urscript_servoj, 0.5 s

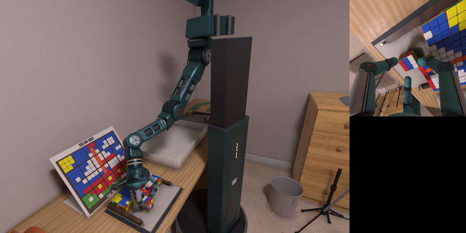R joints -98 40 45 35 -62 131, -60 524 859, -9 -10 -99, 76 -65 0, 52, tips 0 -34 152, 30 17 152, -31 18 152. Torso joints 747. Base. Camera -585 768 1443, 71 -60 -38, -66 -75 -7
servoj([-1.7029, 0.7020, 0.7888, 0.6101, -1.0816, 2.2833])
rq_move(165)
set_thumb([0.000, -0.034, 0.152])
set_index([0.030, 0.017, 0.152])
set_middle([-0.031, 0.018, 0.152])
set_torso([0.747])
set_base([0.000, 0.000, 0.0000])

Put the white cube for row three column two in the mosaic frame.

servoj([-1.8290, 0.6830, 0.8191, 0.5564, -1.0247, 2.4126])
rq_move(160)
set_thumb([0.000, -0.036, 0.152])
set_index([0.031, 0.018, 0.152])
set_base([0.000, 0.000, 0.0002])
